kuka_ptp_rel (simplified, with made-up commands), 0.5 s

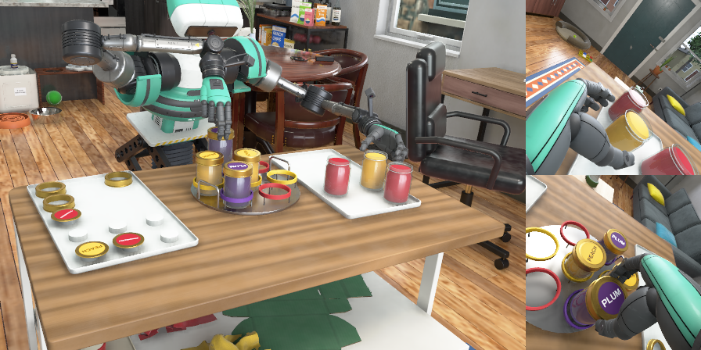R joints 148 50 -109 128 81 -92 99, 484 -156 143, 1 -2 -100, 90 -44 2, 64, tips 15 8 125, 23 88 126, 6 87 126, -10 43 56, -22 42 51. L joints 58 55 -38 91 81 -19 64, 721 221 91, 41 -88 -24, -91 -42 -1, 83, tips 15 2 124, 21 -96 126, 4 -95 126, -13 -96 122, -27 -95 107. Torso joints 120. Base. Camera 1612 -965 580, -71 60 -37, 63 77 6

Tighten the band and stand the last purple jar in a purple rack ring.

R: PTP_REL {A1 -1.23, A2 0.84, A3 -0.67, A4 1.01, A5 -1.74, A6 1.22, A7 0.46}
R: GRIP(49.4)
R: SET_thumb({thumb_x 1.2, thumb_y -0.8, thumb_z -0.1})
